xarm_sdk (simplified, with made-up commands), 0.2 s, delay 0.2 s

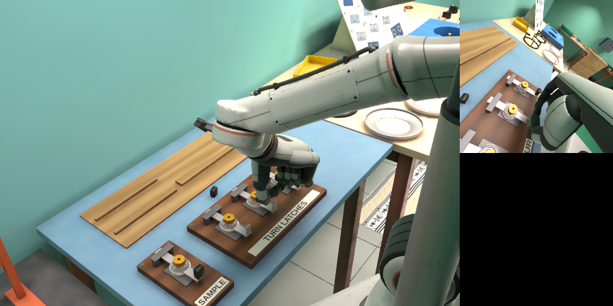R 387 77 72, 1 -1 -100, 36 -93 1, 5, tips 24 47 154, 25 83 156, 9 64 89, -15 61 79, -31 59 72. Base. Camera -288 490 736, 75 -34 -57, -44 -90 -4
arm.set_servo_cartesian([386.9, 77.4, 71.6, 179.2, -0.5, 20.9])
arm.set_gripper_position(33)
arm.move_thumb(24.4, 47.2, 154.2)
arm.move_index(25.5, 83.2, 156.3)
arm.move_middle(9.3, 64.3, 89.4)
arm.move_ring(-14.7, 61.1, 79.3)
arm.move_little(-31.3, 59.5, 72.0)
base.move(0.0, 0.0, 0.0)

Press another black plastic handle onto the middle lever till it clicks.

arm.set_servo_cartesian([383.7, 82.9, 65.8, 180.0, 0.0, 20.8])
arm.set_gripper_position(0)
arm.move_thumb(24.8, 53.4, 151.7)
arm.move_index(26.7, 76.8, 153.5)
arm.move_middle(9.3, 63.7, 89.7)
arm.move_ring(-14.7, 60.9, 79.3)
arm.move_little(-30.4, 59.0, 72.5)
base.move(0.0, -0.1, 0.0)
